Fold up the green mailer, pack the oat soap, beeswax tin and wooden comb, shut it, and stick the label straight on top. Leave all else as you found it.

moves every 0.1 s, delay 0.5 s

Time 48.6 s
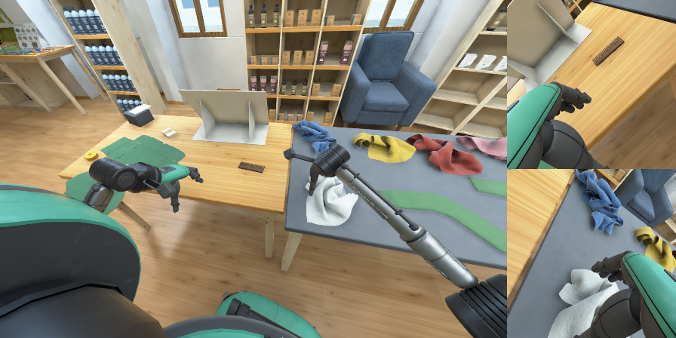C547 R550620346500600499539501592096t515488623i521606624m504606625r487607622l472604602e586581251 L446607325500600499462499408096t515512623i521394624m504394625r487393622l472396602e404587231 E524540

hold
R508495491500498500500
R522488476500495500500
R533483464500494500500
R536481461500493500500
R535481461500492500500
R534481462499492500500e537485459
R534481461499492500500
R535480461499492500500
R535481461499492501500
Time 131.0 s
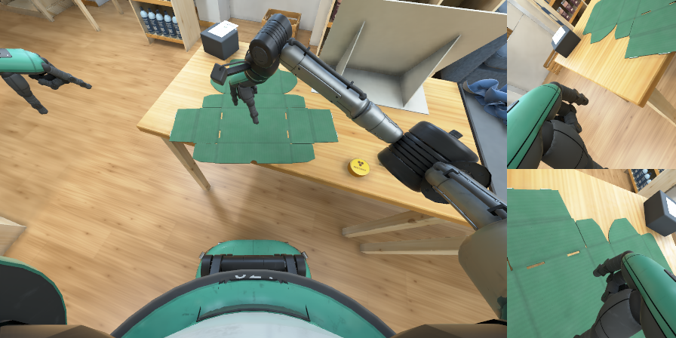C564 R496593345509599488442515580065t515492624i516601625m506544574r490540566l479539560e576564288 L377580338495599512432505427072t515512623i516394624m506456575r490460566l479461559e376521236 E500550

L538523518503508494500e514543517
L548518525504511494500e517540526
L557512530504513495500e521535532
L563506534505513497500e524530536
L567500536505514499500
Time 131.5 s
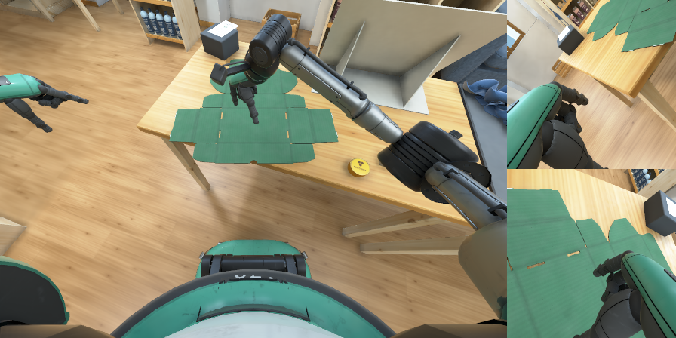C564 R496593345509599488442515580065t515492624i516601625m506544574r490540566l479539560e576564288 L374591334505598517433516427072t515512623i516394624m506456575r490460566l479461559e376541231 E500550

L569495536505514502500
L568492534504513504500
L565489533505512506500
L561487530505511507500
L556485526505510508500
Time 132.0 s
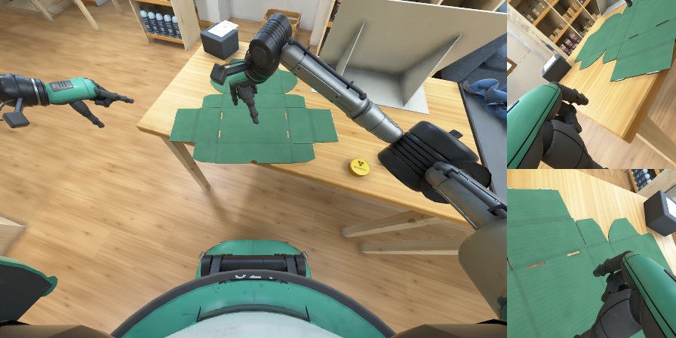C564 R496593345509599488442515580065t515492624i516601625m506544574r490540566l479539560e576564288 L399599347518596521423527442072t515512623i516394624m506456575r490460566l479461559e385560244 E500550

L550484522505508509500
L544484519505507509500
L537484516505505508500
L529486512504504506500
L522489508504503505500
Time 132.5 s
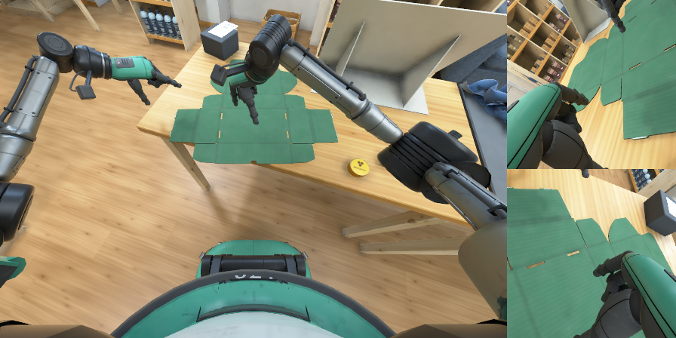C564 R496594345509599488442515580065t515492624i516601625m506544574r490540566l479539560e575564288 L433595365516596524410524464072t515512623i516394624m506456575r490460566l479461559e399565265 E500550

L514493505503502503500
L507496503502501502500
hold
hold
hold
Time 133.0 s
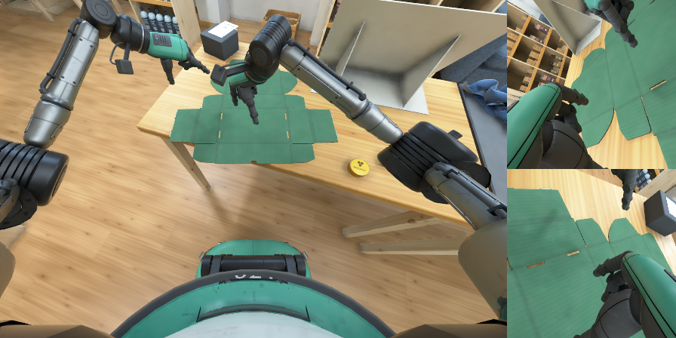C564 R496594345509599488442515580065t515492624i516601625m506544574r490540566l479539560e575564288 L453588375505595530404512476072t515512623i516394624m506456575r490460566l479461559e409561278 E500550

hold
hold
hold
hold
hold
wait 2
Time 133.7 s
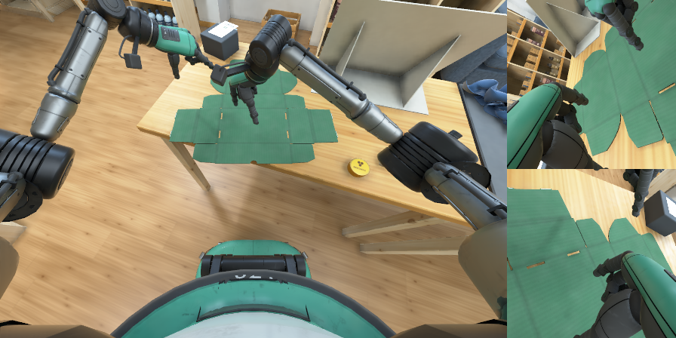C564 R496594345509599488442515580065t515492624i516601625m506544574r490540566l479539560e575564288 L457586377502594533403510478072t515512623i516394624m506456575r490460566l479461559e411560280 E500550

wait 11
R500500500500499500500 L500502500t500497501i499504501
R501502501501493501500 L500517499t500490502i499510502e499504498
R503505503502487502500 L500534499t500488501i500512501e500509495
R505507503502483503500 L500545500t500487500i500514497
R504506504502482503500 L500543500500500499500t500490495i500511492
R504506504502482503500 L500528499t500490490i500512485
R504506503502483504500 Lt500488484i500504492
R504507503502483504500 L500500500t500493488i500504492
R505507503502482503500 Lt500496492i500502495
R504507504502482503500 Lt500498501i501505497m500500499l500499500
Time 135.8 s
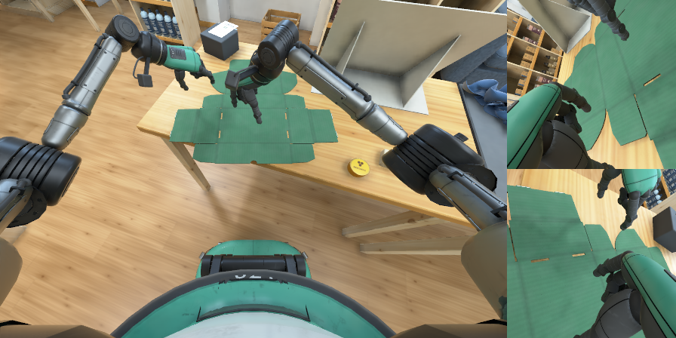C564 R497596346508599491428512569065t515492624i516601625m506544574r490540566l479539560e578564287 L457599376502595532403510478050t515498624i515411624m506456575r490460566l479461559e412563279 E500550

R504507504502483503500 Lt500499499i500501498
R504507503502483503500 L500499500
R504506503502483503500 Li500499499
R503504502501489502500
R501501501 Lm500500501
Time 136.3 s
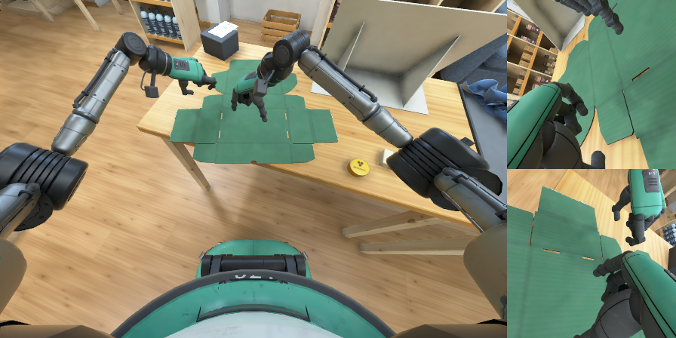C564 R499599348504600497410505543065t515492624i516601625m506544574r490540566l479539560e580565286 L457604376503595532403511478032t516486608i515421609m506456575r490460566l479461559e413566278 E500550

hold
hold
hold
R501515499 L502510500
R503529499 L504520500500501500500
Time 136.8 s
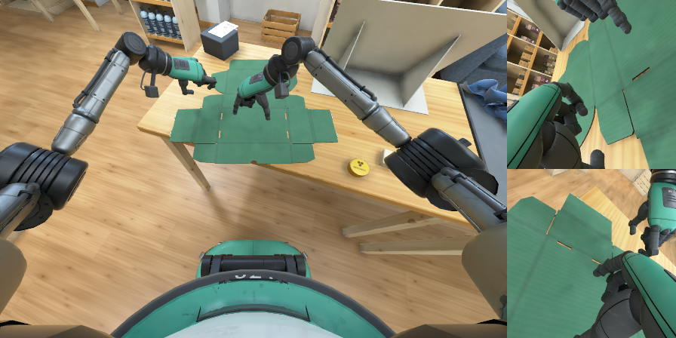C564 R500602350500600500402500520065t515492624i516601625m506544574r490540566l479539560e579565286 L457604376503595532403510478031t516485608i516421608m506456574r490460566l479461559e413565278 E500550

R503533499 L505525499
R501522500 L504520500
R500512499 L502516500
Rt499502501 L502512500
Ri500501500 L502508501
Rt500503501
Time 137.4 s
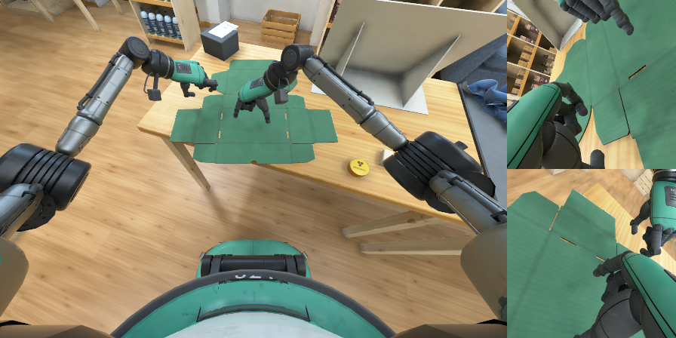C564 R501608350500600500402500520065t515492624i516601625m506544574r490540566l479539560e579567285 L458608376503595532403510479031t516485608i516421608m506456575r490460566l479461559e414567278 E500550

hold
hold
R501511500t501504501 Lt501501500
R501514500
R501516500
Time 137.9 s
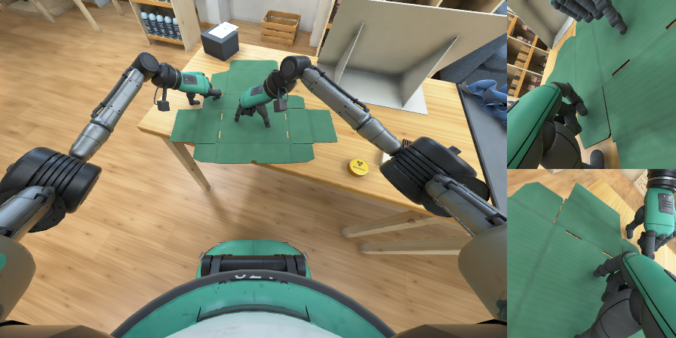C564 R501611350499600501402499520066t515491624i515600625m506544574r490540566l479539560e578569285 L459615377503594533403511479031t515485607i516421608m506456575r490460566l479461559e417569278 E500550

R502517499
R502518499t501506501i501502499 L499502502
R502519500
Rt501507502i501503499 Lt501501501
Lt501501501
Rt501509503
Ri501505498
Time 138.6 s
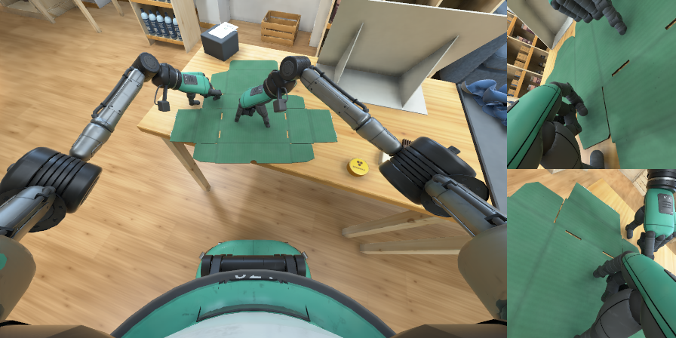C564 R501611351499600501402499520067t515490624i515600626m506544574r490540566l479539560e578569285 L459615377503594533403510479031t515485607i516421608m506456575r490460566l479461559e417569279 E500550

R502519499t501509502
Ri500498500
R502520499t500513503i500491502m500500497r500500497l501500498 L500503502
Rt500518504i500486503l501500497 L500505502
Rt501516503i501489502m500500497r500500497 L500506502
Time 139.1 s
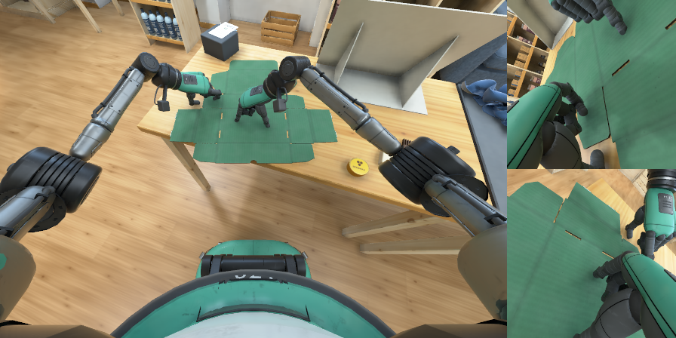C564 R500611351499600501402499520066t515490624i515599626m506544574r490540566l479539560e578569285 L459615377503594533403510479031t516485608i516421608m506456575r490460566l479461559e417569279 E500550

Rt501519504i501487502m500500497r500500497l501500497
Rt501522504i501484502m500500497r500500497
Rt501524504i501483502m500500497l501500497 Lt501502501
Rt501527504i501481502m500500497r500500497
Ri502481502m500500497l500500498 L500506503
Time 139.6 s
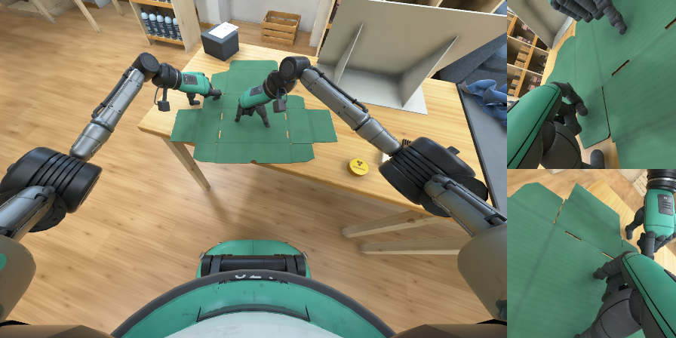C563 R500611351499600502402499520066t514490624i514597626m506544572r490540564l479539558e578569285 L459615377503594533403510479031t516485607i516421608m506456575r490460566l479461559e417569279 E500550

Rm500500497r500501497l500501498 L506506504499500500500
Rt502523504i502485502m500500497 L513506504
Rt502520503i502489501m500500497r500501498 L518506505
Rt501517503i501492501m500501498l500501499 L514506505
Rt501515503i501493501r499501499 L505506504t502500501
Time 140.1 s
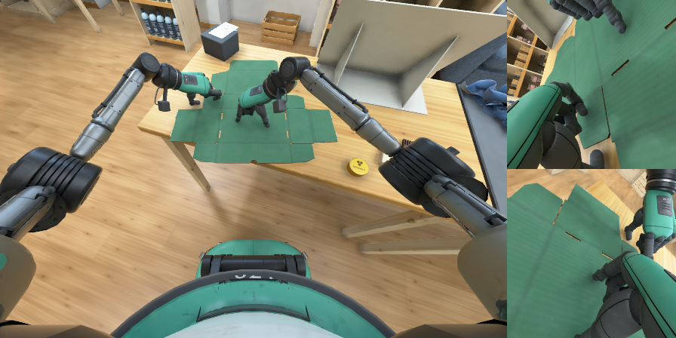C563 R500611351498600502402498520063t514490624i514594627m506544567r490540560l480539554e578569285 L459615377503594533403510479031t515485607i516421608m506456575r490460566l479461559e417569279 E500550

Rt501514503i501494501
Rt502513503i502496501r500501499l500501499 L503506503t501497500
Rt502512503r500501499
Ri501496501 L505506503
Rt501512503i501495501r500501499 Lt500497500
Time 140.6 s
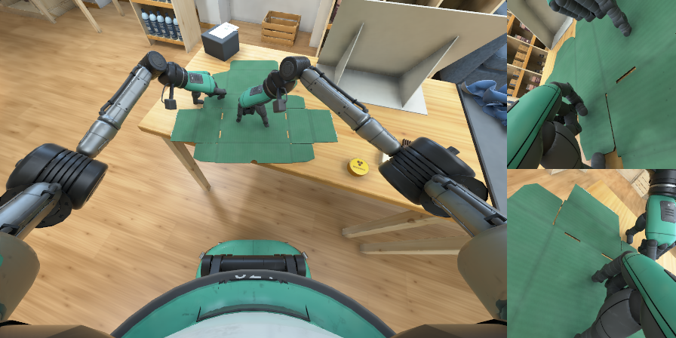C563 R500611351499600502402498520062t513492624i514592627m506545563r490541557l479540552e578569285 L463615378502595532403509479034t516488608i516421608m506456575r490460566l479461559e419569281 E500550

Lt500496500
L505506503499500500500
L505503503499499501500t500495500
L506500503499499503500
L506497503499498504500t500494499
L506494504498498505500
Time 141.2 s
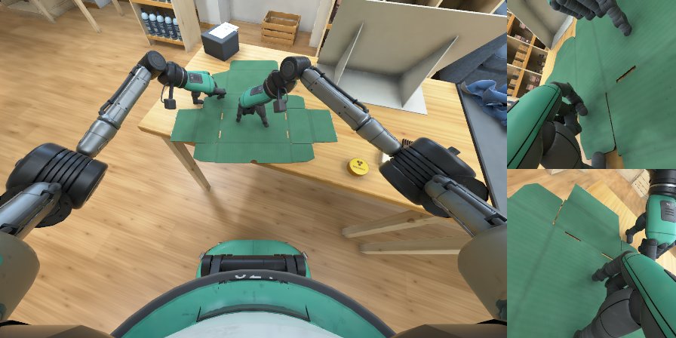C563 R500611351498600502402498520061t514494625i514594627m506545563r490542556l478541551e578569285 L463615378502595532403509479033t516487608i516421608m506456575r490460566l479461559e419569281 E500550

L507491504498498506500t500493497
L508490504498498506500
L509491503498498507500t499492497
L510491503498497508500t499493497
L511490504497497509500
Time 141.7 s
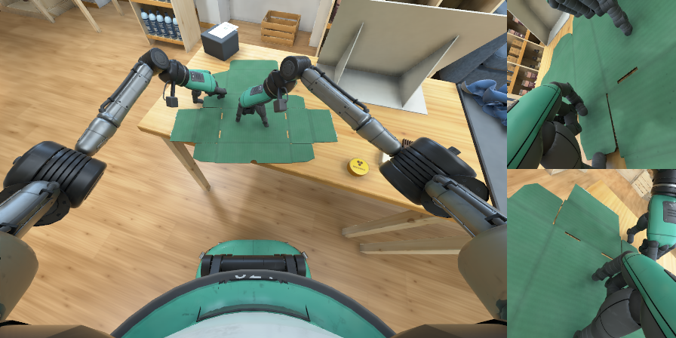C564 R500611351498600502402498520061t514493625i514594627m506545563r490543556l478541551e578569285 L463614378496595531403503477034t516487609i516421608m506456575r490460566l479461559e419568281 E500550

L512491504497497509500t500493497
L513492504497497509500t500494497
L511494503497497509500
L508497503498498506500
L505501503t501499499
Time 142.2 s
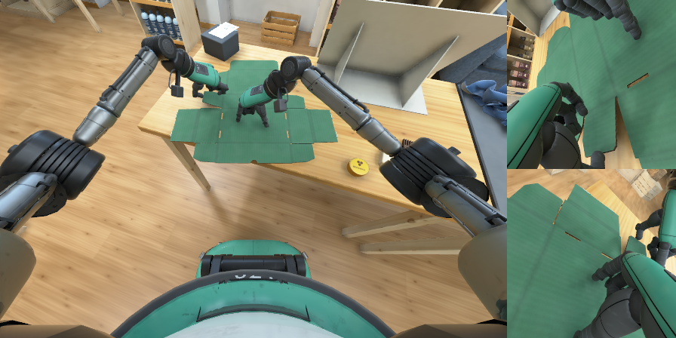C563 R500611351498600502402498520061t514493625i514594627m506545563r490543556l478541551e579569285 L464609378482594527404490472032t515485608i516421608m506456575r490460566l479461559e420564284 E500550

Lt501500500
Lt501501501
Lt501502501
Lt501502501
Lt501502501
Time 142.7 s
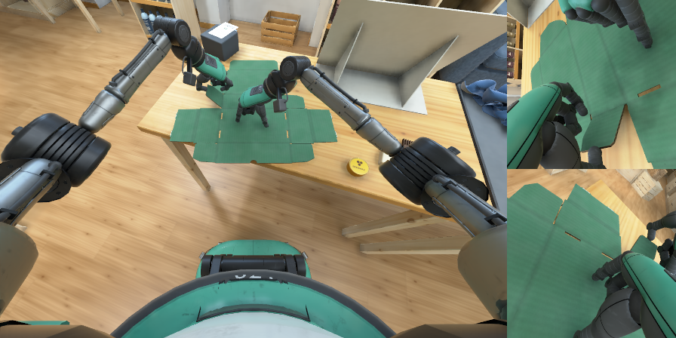C564 R500611351499600502402498520061t514494625i514595627m506545563r490543556l478541551e578569285 L466604378468592523408476469027t515480606i516421608m506456575r490460566l479461559e424560288 E500550

Lt501502501
hold
Lt501501500
hold
hold
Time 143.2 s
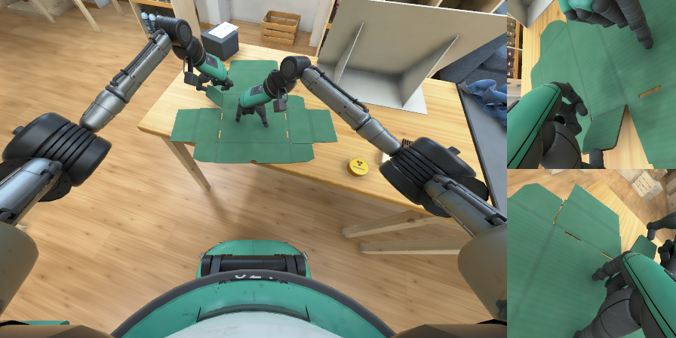C564 R500611351499600502402498520061t514494625i514594627m506545563r490543556l478541551e578569285 L467604378468592523408476469029t515483607i516421608m506456575r490460566l479461559e424560288 E500550

L496503503501501495500
L489504503502503489500
L485506502503505484500
L488508501504506483500
L491512502504504483500
L492514503503502483500t499500500
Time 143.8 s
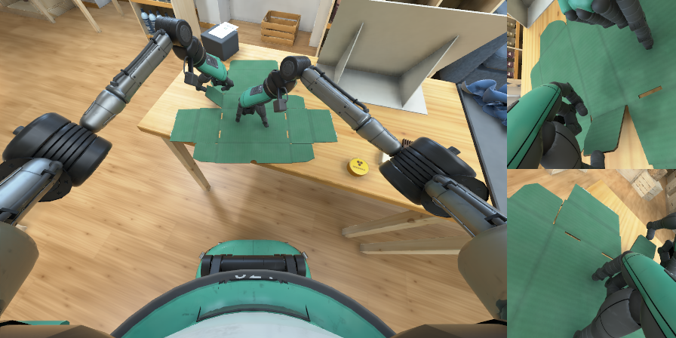C564 R500611351499600502402498520061t514494625i514594627m506545563r490543556l478541551e578569285 L467604378469592523408476469032t516485608i516421608m506456575r490460566l479461559e424560288 E500550

L493516504501497484500
L494518506500492485500
L503516506499491489500
L515512506499494493500
L524499505499497497500
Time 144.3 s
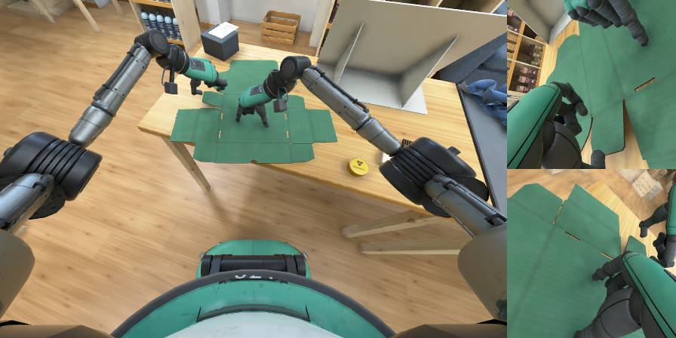C564 R500611351499600502402498520061t514494625i514594627m506545563r490543556l478541551e578569285 L463607378494595530403501475032t516485608i516421608m506456575r490460566l479461559e418565282 E500550

L526486504
L528477504
L533479502t501499500
L536487502
L538496502
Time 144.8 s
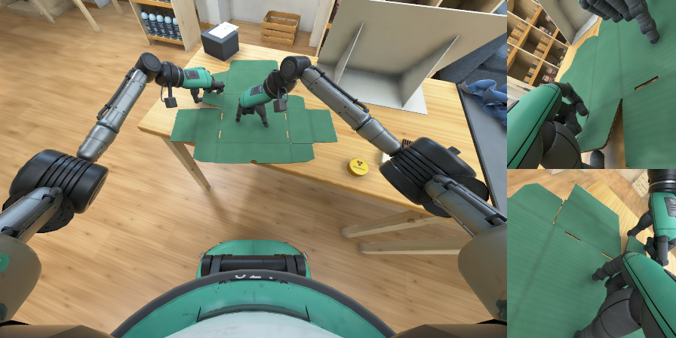C564 R500611351498600502402498520061t514494625i514594627m506545563r490543556l478541551e578569285 L465613380512594531408523467032t515485608i516421608m506456575r490460566l479461559e419571279 E500550

L537509503
L534519503
L526527502
L518529502
L509523502
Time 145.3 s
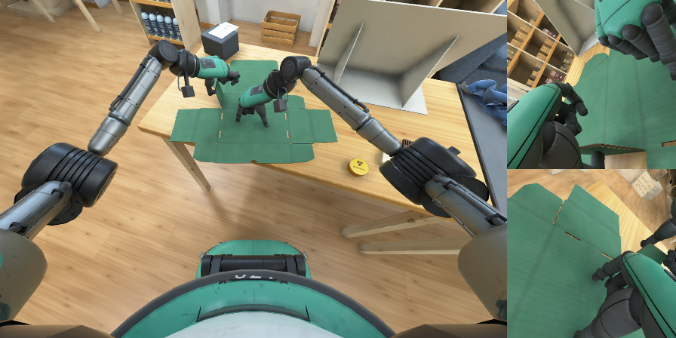C564 R500611351498600502402498520061t514494625i514594627m506545563r490543556l478541551e578569285 L481603380512594531409523466032t516485608i516421608m506456575r490460566l479461559e425570283 E500550

hold
L496501502499500500500
L489488502e486496500
L479479503t502501501
L472478502
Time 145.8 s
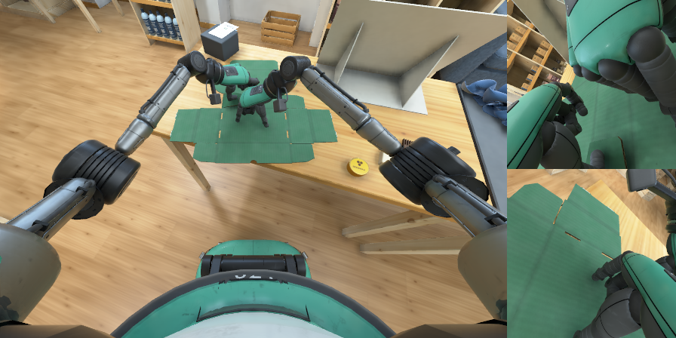C564 R500611351499600502402498520061t514494625i514594627m506545563r490543556l478541551e578569285 L494611380512594531409523466031t516485608i516421608m506456575r490460566l479461559e433571284 E500550

L471486503t501501500
L474494503t500501500
L476491501498502500500
L476479498495504500500t499500500
L473474492493505500500
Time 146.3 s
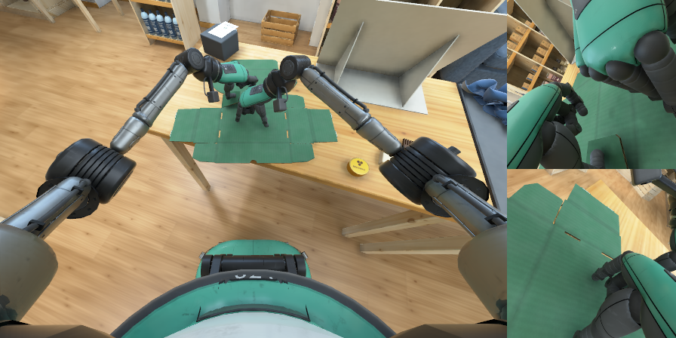C564 R500611351499600502402498520061t514494625i514595627m506545563r490543556l478541551e578569285 L491607380512594531409523466031t516484608i516421608m506456575r490460566l479461559e429570284 E500550

L469481485492506501500
L464496479491506502500
L460508475491506502500
L457517472492506502500
L456520470492507502500
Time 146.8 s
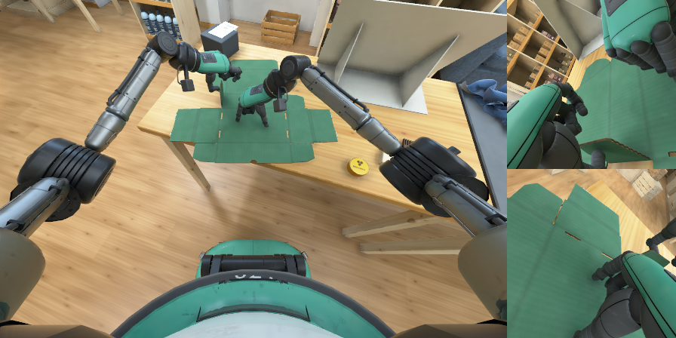C564 R500611351499600502402498520061t514494625i514595627m506545563r490543556l478541551e578569285 L478599379513595529408522467032t516485608i516421608m506456575r490460566l479461559e422567283 E500550

L456520470492506502500
L457519470492506502500
L463522474493505502500
L470525480494504502500
L482529488495503501500e494502492
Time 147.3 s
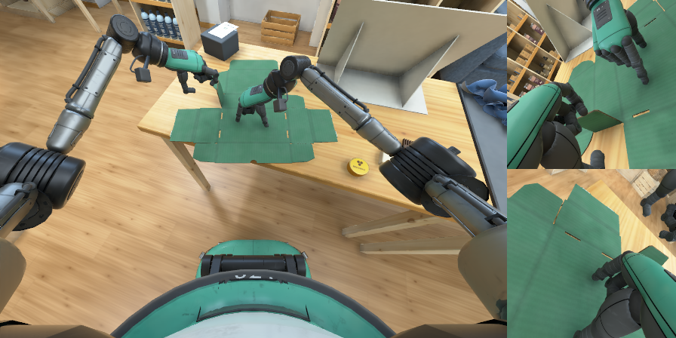C564 R500611351499600502402498520061t514494625i514595627m506545563r490543556l478541551e578569285 L458597365512598514405516475031t516485608i516421608m506456575r490460566l479461559e409566276 E500550

L494531496e500504497
L501529501
L503523503
L502514503
hold
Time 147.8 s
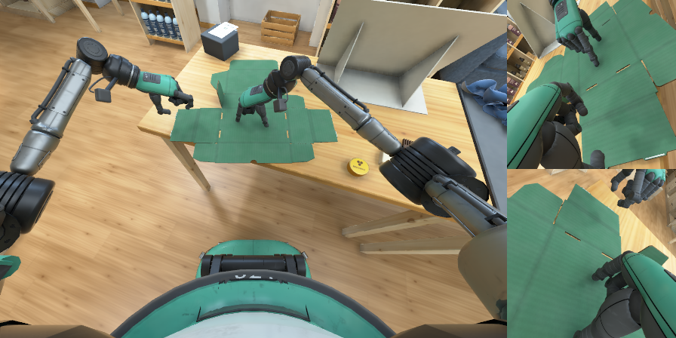C564 R500611351499600502402498520061t514494625i514595627m506545563r490543556l478541551e578569285 L440607351510599503402510482031t516485608i516421608m506456575r490460566l479461559e401567267 E500550

hold
L501506502
L506506502
L511506502
L512506502
